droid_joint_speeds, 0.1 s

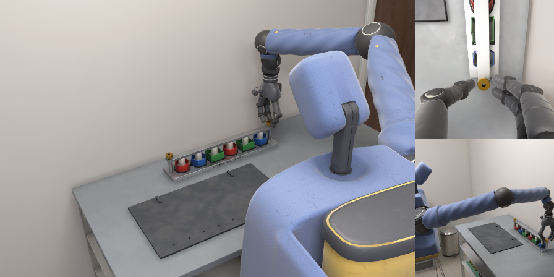R joints 112 29 -124 68 -75 26 125, 957 -331 908, 0 1 -100, 100 4 0, 34, tips 0 -32 177, 15 25 178, -15 25 178. Torso joints 562. Base. Camera -563 487 1822, 82 -29 -50, -36 -93 -6

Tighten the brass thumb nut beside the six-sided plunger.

[0.00, 0.00, 0.00, 0.00, 0.00, 0.00, 0.00, 0.78, 0.000, 0.000, 0.000, 0.000, 0.000, 0.000, 0.000, 0.000, 0.000, 0.000, 0.000, 0.000, 0.00]
